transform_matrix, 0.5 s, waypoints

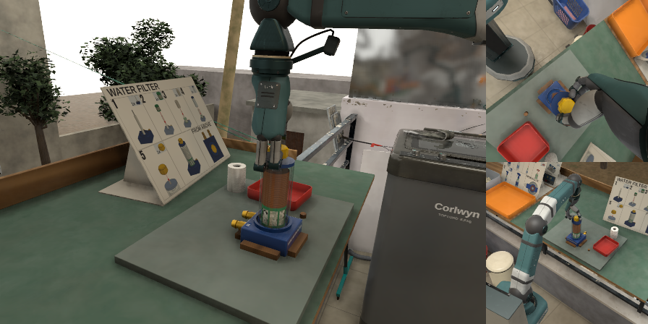R 579 -45 188, -3 -60 -80, 5 80 -60, 26, tips 13 30 125, 23 69 96, 4 72 101. Base. Camera 477 495 351, 28 -90 -32, -95 -31 4
matrix: -0.998 0.048 -0.030 0.579 0.057 0.797 -0.601 -0.045 -0.005 -0.602 -0.799 0.188; gripper: 0.026; thumb: 0.013 0.030 0.125; index: 0.023 0.069 0.096; middle: 0.004 0.072 0.101
base: 0.000 0.000 0.000

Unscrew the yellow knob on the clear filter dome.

matrix: -0.633 -0.618 0.467 0.584 -0.774 0.503 -0.384 -0.043 0.002 -0.604 -0.797 0.187; gripper: 0.011; thumb: 0.013 0.042 0.122; index: 0.023 0.068 0.096; middle: 0.005 0.071 0.101
